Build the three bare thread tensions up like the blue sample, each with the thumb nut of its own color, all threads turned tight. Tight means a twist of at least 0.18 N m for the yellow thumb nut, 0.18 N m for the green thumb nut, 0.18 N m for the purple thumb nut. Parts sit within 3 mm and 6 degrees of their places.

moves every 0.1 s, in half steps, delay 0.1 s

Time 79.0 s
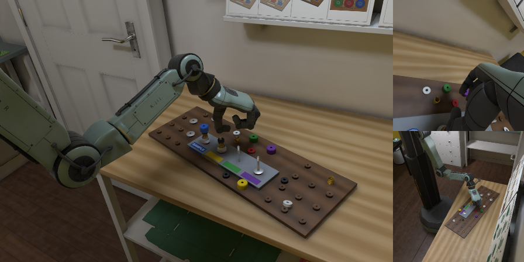C535 R510648461500600500599500516020t522529629i523584630m508553590r487548580e421608392

R465502602
R465510602
R464524601
R467540591
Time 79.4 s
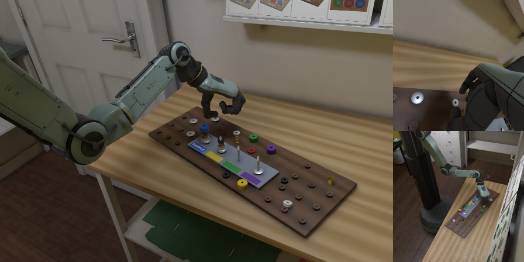C535 R503650481500600499599500516020t522529629i523584630m508553590r487548580e422605402

R473550578
R480544557
R489528534
R496514512
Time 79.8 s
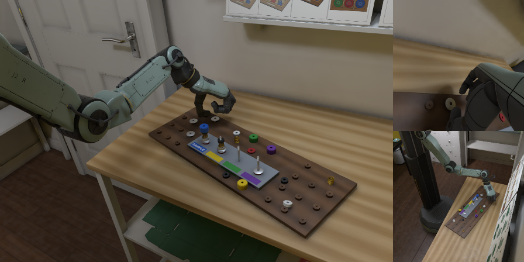C535 R497659496500600499599500516020t523529629i523584630m508553590r487548580e423599413

hold
hold
hold
R500506500
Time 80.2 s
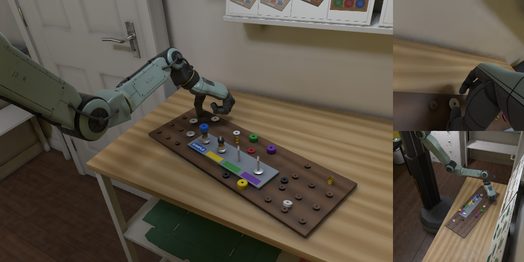C535 R497660497500600500599500516020t523529629i523584630m508553590r487548580e423598414

R498512501
R498514501
R500514500
R500512500501500502500
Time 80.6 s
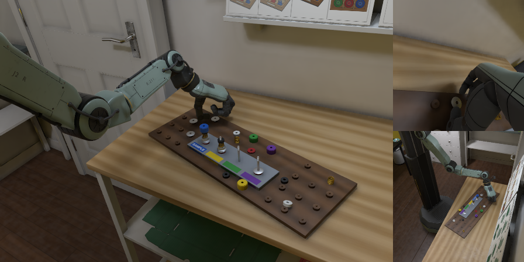C535 R497663497500600500599500516020t523529629i523584630m508553590r487548580e423598414

R500508500
hold
hold
Rt500502500i500498500
Rt500505500i501495500
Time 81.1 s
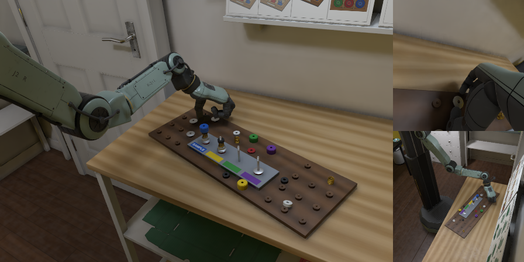C535 R497664497500600500599500516020t523529629i523583630m508553590r487548580e424598415

hold
Ri501495500
Ri500495500
Rt499501500i500495500
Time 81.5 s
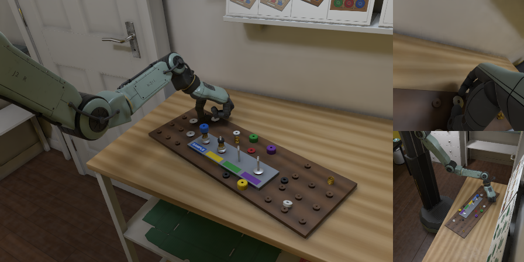C535 R497664497500600500599500516012t523534629i524577631m508553590r487548580e424598414

Rt499502500i500495500
Rt500504500i501495500
Rt500501499i500499499
Rt501503498i501497497m500500497r500500497
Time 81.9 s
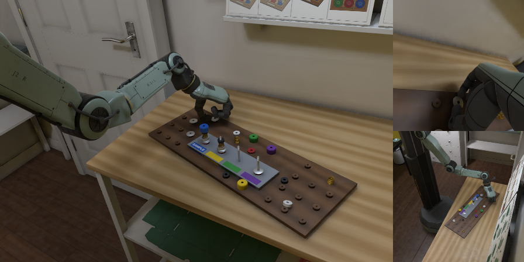C535 R497664497500600500599500516009t522535629i524574631m508553590r487548580e424598414

Rm500499496r500500496
Rt501504499i501495499m500500496
Rm500500496r500500496
Rm500500496
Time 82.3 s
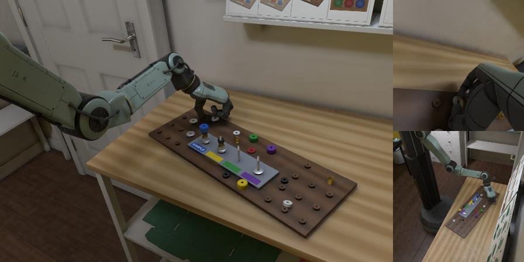C535 R497664497500600500599500516009t523535629i524574631m508553585r487548576e424598414

Rm500500496r500500497
Ri500495497m500500496r500501497
R500498500
R500490500m500501497r500501498
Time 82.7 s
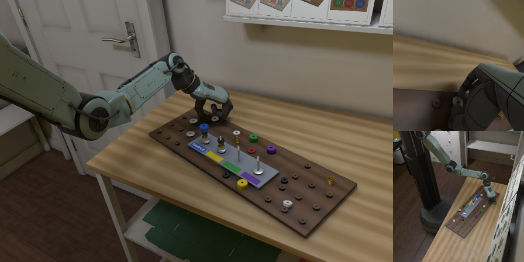C535 R497664497499600500599500516009t523535629i524574631m508553580r487549572e424598414

R501478497
R503466493t500504498r500501498
R509456477
R516446456
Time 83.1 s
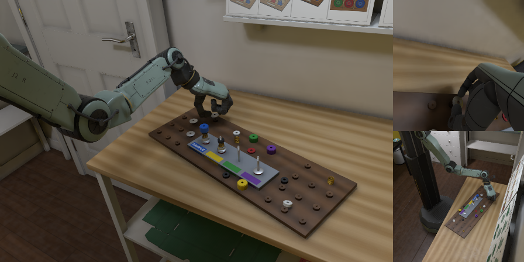C535 R497658496500600500599500516010t523535630i524574631m508554578r487550569e423599414

R526444430
R532448411
R536458402
R535468398
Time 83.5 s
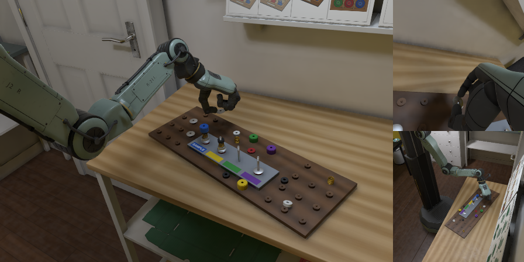C535 R503647480500600501599500516010t523535630i524574631m508554578r487550569e423604404

R537480396
R535490398
R537498396
R537500396
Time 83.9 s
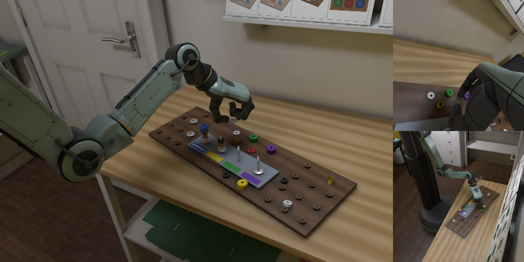C535 R511643458499600501599500516010t523535630i524574631m508554578r487550569e422608392

R537500396
R535500400
R531500410
R527502422
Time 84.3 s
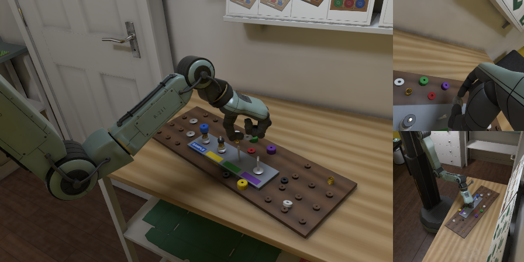C535 R519643435499600501599501516010t523535630i524574631m508554578r487550569e420611383

R521502445
R512500468
R504502485
R499506496
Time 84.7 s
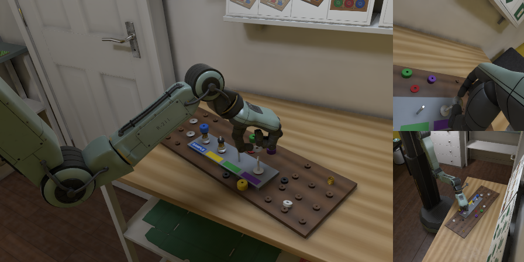C535 R523643425499600501599500516010t523535630i524574631m508554578r487550569e420611379

R500506500
hold
hold
hold
R501508502499500498500
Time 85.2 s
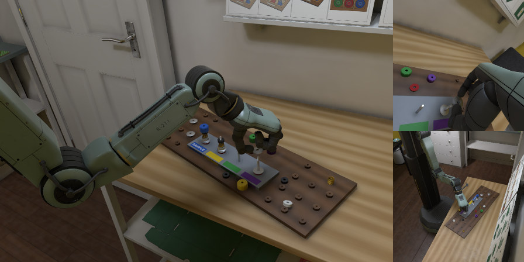C535 R523644424499600500599500516010t523535630i524574631m508554578r487550569e420611378

R501516502
R499520503
R499518503
R500516500
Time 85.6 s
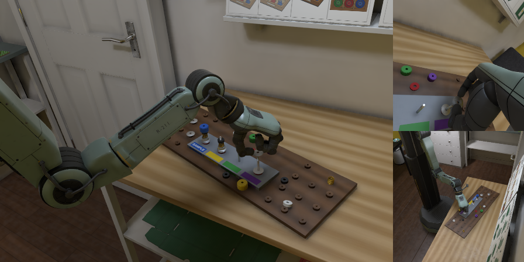C535 R523647425500600500599500516010t523535630i524574631m508554578r487550569e420612378

R500514500
R500516500
R500522500
R500534500
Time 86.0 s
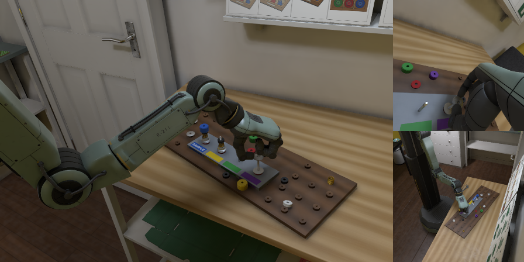C535 R523651425500600500599500516010t523535630i524574631m508554578r487550569e419612378

R500544500
R500538500
R500528500t499503498i501497499
R500514500t500501499i500499499
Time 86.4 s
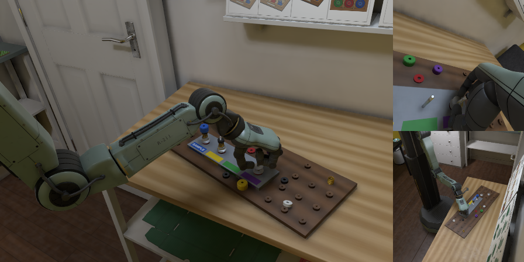C535 R523659425500600500599500516010t523535630i524574631m508554578r487550569e418612377

Rt500499500i500501500
hold
Rt500498500i500501500
Rt500496500i499505500m500499505r500499504
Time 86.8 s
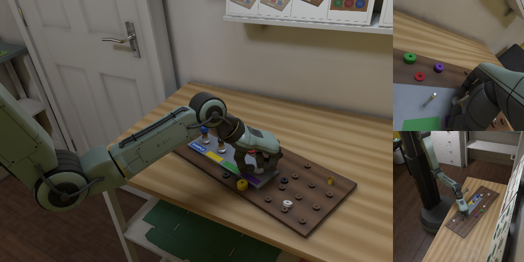C535 R523660425500600500599500516011t523534629i524575631m508554578r487550569e417612377

Rt500494500i499508500m500499508r500499506
Ri499508500m500499508r500499507
Rt500498499m500500506r500499506
Rm500500504r500499504
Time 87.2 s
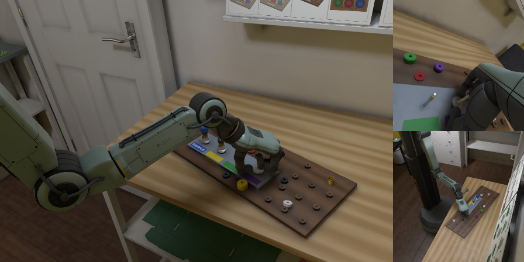C535 R523660425500600500599500516020t523528629i523582631m508552585r487549575e417612377

Rt500501500r500500503
hold
hold
R500492500
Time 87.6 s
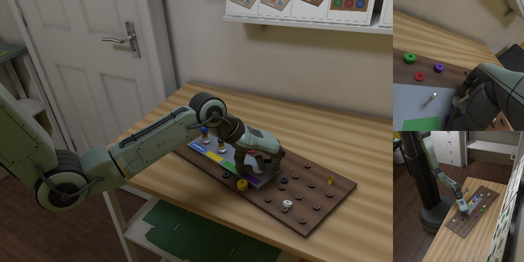C535 R523660425500600500599500516020t522529629i522584631m508552589r487549580e417612377

R500480500
R499462498
R501448494498504501500t500502500i501498500
R506440484493516500500t500501499i500498499
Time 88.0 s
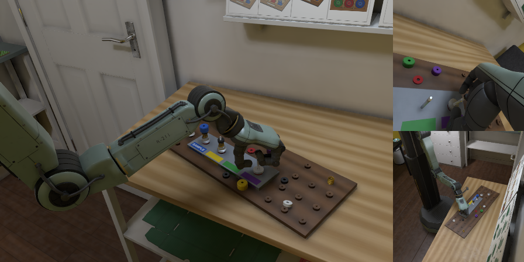C535 R523654424500600500599500516020t522529629i522584631m508552589r487549580e418612377

R513442472487526499500t500503499i500496499m500500498r500500498
R521460455478542500500t500502500i500498500m500500501r500499500
R529484438472556504500t500501500i500499500m499500500
R531512434473558506500t500499500m500500501r500500501
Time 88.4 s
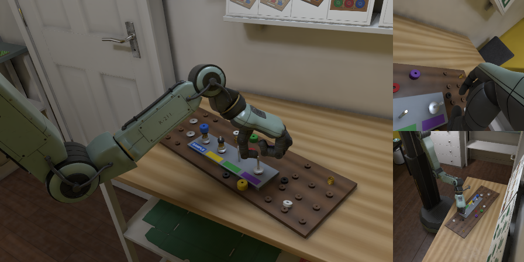C535 R527644414497599486599500485015t523532629i523581630m508552589r487548579e425609383

R532534436473556506500t500499500i500499500
R527544444474550508500t500501500i500500501m500500501
R522542454479540509500i500500501
R520542461482534509500i500501500
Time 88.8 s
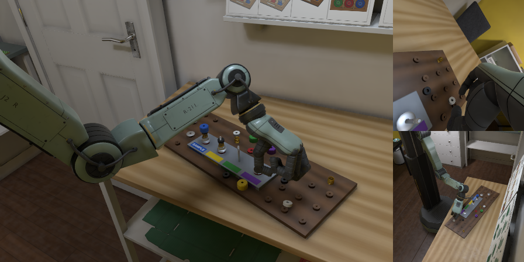C535 R532651403486595473588500453015t523532629i523581631m508552590r487548580e434605387

R517538465486530507500i500500499
R513528472492524506500
R508518480497516502500
R503508491
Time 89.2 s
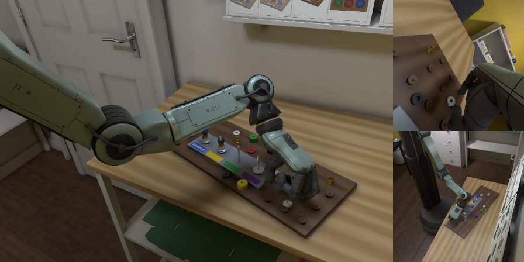C535 R535658395474592470577500436015t523532628i523581630m508552590r487548580e446598391

hold
hold
R498508501
R499518503502498499500
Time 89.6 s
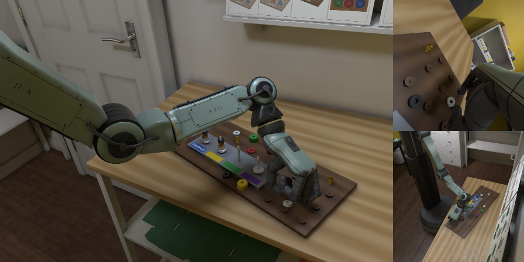C535 R535659395474592470576500435015t523532628i523581630m508552590r487548580e447597391

R501522502
R500522500
R500516500
R500512500
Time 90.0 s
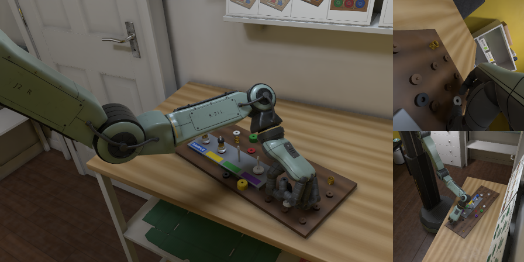C535 R535664395475592470576500435015t523532628i523581630m508552590r487548580e447597391

hold
hold
Rt500501500i500499500
Rt500504500i501495500
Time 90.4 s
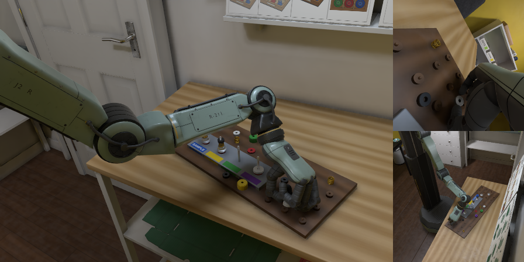C535 R535665395475592470576500435015t523532628i523581630m508552590r487548580e447597392

hold
Rt500504500i501495500
Ri500495500
hold
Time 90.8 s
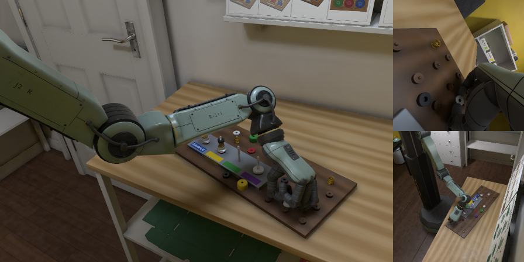C535 R535665395475592470576500435008t523537629i524575630m508552590r487548580e447597391

Rt500498500i499500500
Rt500500499i500498499m500500498r500500498
Rt500502498m500499496r500500496
Rt500503499i501496499
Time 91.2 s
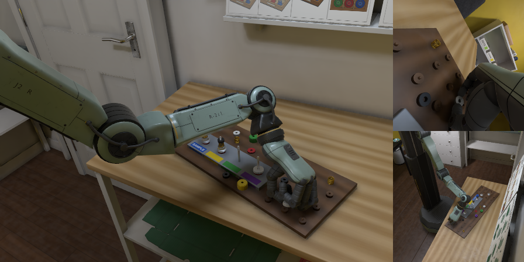C535 R535665395475592470576500435007t523536628i524573630m508552589r487548578e447597391

Rm500500496r500500496
Rt500503500i501496499m500500496r500500497
Rm500500496r500500497
Rm500500496r500501497
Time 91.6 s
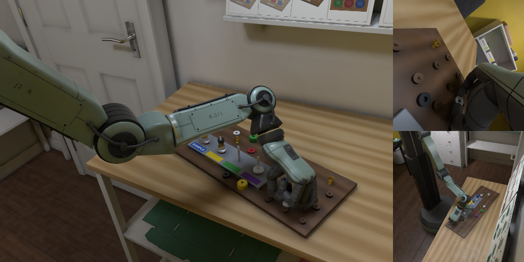C535 R535665395475592470576500435006t523537628i524573631m508552583r487548574e447597391

R500496500i500496498m500500497r500501497
R500488500m500501497
R498476504r500501498
R496466508502496499500
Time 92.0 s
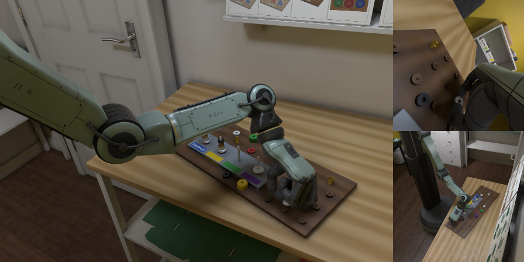C535 R535663395475592470576500435006t523537629i524572631m508552579r487550570e447597391

R490460521507486496500
R482458531512478492500
R477456542515472490500
R472456555517464489500
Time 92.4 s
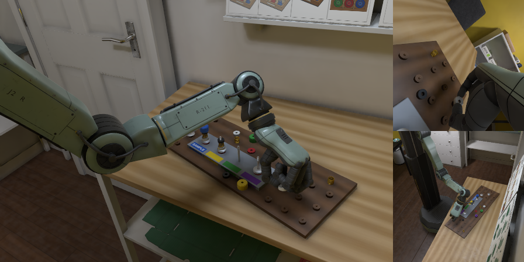C535 R533654401483595474584500445006t523537629i524572631m508553578r487550569e440601389

R466458568518456491500
R464464576519450492500
R464470576523448495500
R470478563527456497500
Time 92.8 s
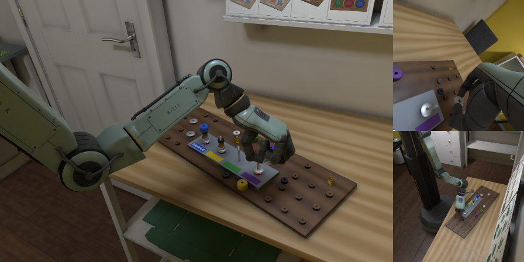C535 R526646416497599484597499476006t523537629i524572631m508553578r487550569e427608385

R482488541528470496500
R492500520521484498500
R497506507510494501500
R499506503
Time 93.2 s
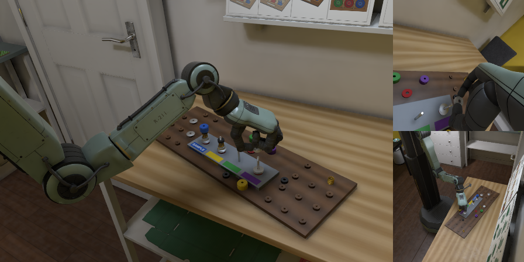C535 R522644424501600499600499496006t523537629i524572631m508553578r487550569e420611381

hold
hold
hold
R502508499
R503518498501500502500
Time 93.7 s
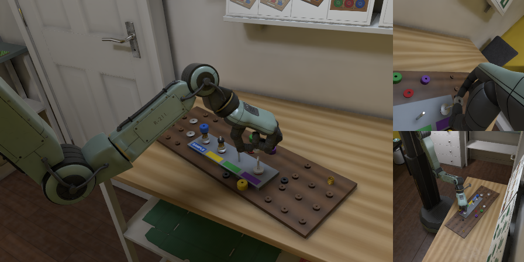C535 R522644424500600500600500496006t523537629i524572631m508553578r487550569e420611380

R502522499
R502520499
R500516500
R500514500
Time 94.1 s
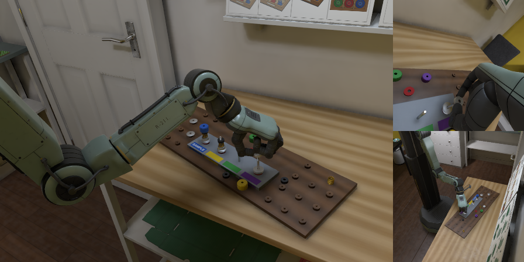C535 R523648424500600500600500496006t523537629i524572631m508553578r487550569e420611380

R500516500
R500520500
R500532500
R500542500
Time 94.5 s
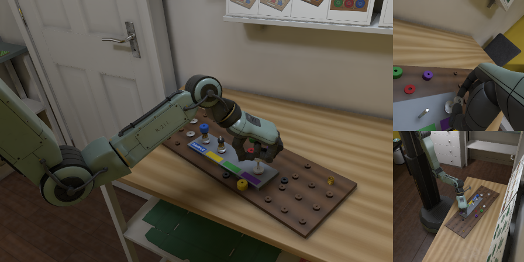C535 R523652424500600500600500496006t523537629i524572631m508553578r487550569e419612380

R500536500
R500524500
R500512500t500501500i500499500
Rt500499500i500501500
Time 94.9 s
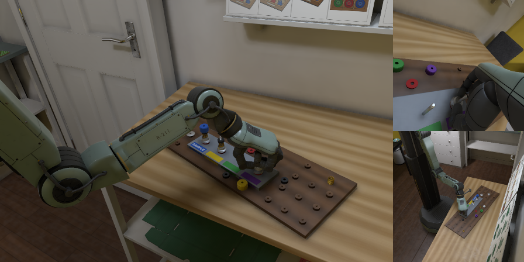C535 R523659424500600500600500496006t523537629i524572631m508553578r487550569e418612379

hold
Rt500499500i500501500
Rt500498500i500501500
Rt500496501i499504500
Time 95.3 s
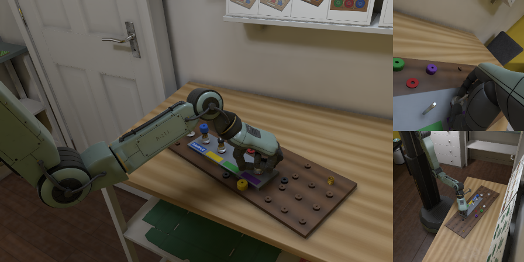C535 R523660424500600500600500496008t523536629i524573630m508553578r487550569e418612379

Rt500494500i499509500m500500503r500499503
Rt500497500i499509500m500500507r500499506
Rt500500499i500504500m500500507r500499507
Rt500502500i500499500m500500507r500499506
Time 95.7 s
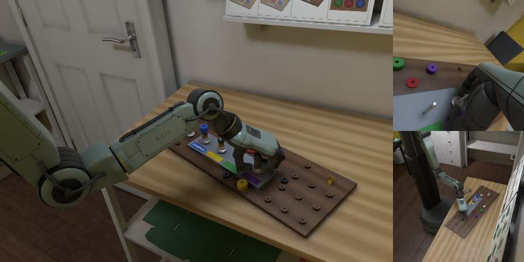C535 R523660424500600500600500496018t522530629i523581630m508552582r487549572e418612379

Rr500499504
Rm500500503
Rr500500501
Rr500500501
R500498500
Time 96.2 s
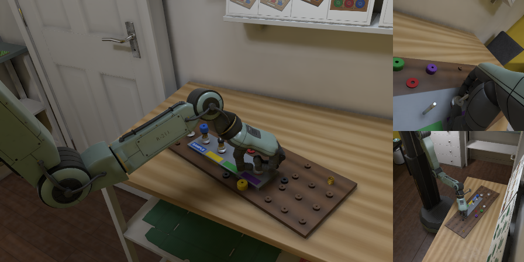C535 R523660424500600500600500496015t522532629i523581630m508552589r487548579e418612379

R500490500
R500478500
R503456498
R511438498500496500500t500501500i500498500
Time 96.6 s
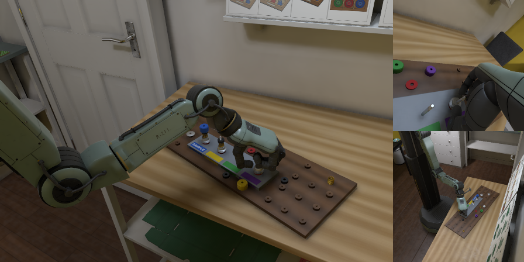C535 R523657424500600500600500496015t522532629i523581630m508552589r487548580e418612379

R531436492500488500500t500501499
R554444484500480500500t500504499i500497499m500500497r500501497
R580464476500472500500t500501500i500499500m500500501r499500500
R598490474500466500500t500501500i500498500m499500500r499500500
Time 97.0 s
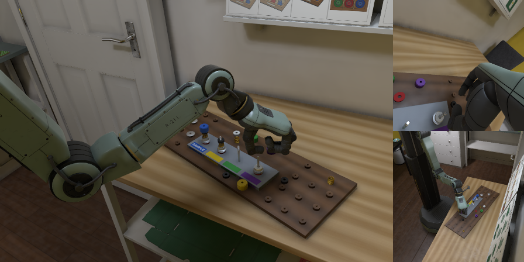C535 R532643422500600500600500507011t522535628i523578630m508552588r487549578e425610380

R599516473500466500500t500499500i500500501m500500502r500500502
R592536473500468500500t500500501
R580546476502470499500
R568548479501476497500
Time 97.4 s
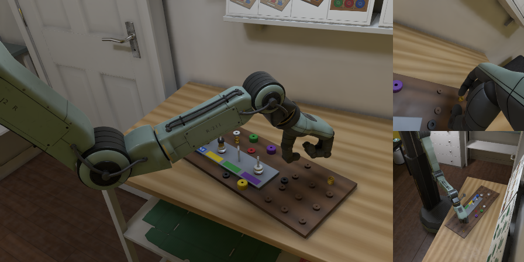C535 R553648416499600500595501532012t522534629i523578631m508552590r487549580e442603380

R557548481501480497500
R549546487501482497500t500500499
R538538489501486497500
R526526492502492499500
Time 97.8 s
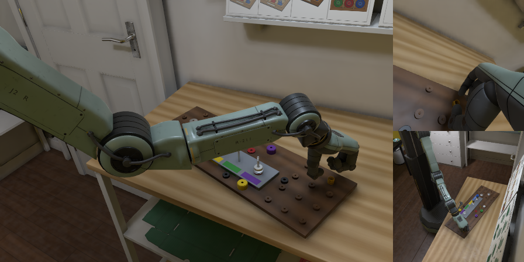C535 R565658413499600500589501546011t522534629i523578631m508552590r487549580e455595378

R512512497502496499500
hold
hold
hold
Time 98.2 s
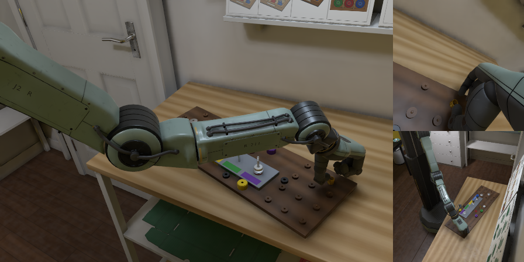C535 R567660412500600500587500549011t522534628i523578631m508552590r487549580e460591377

hold
R501510502
R499518503
R499520503497500499500
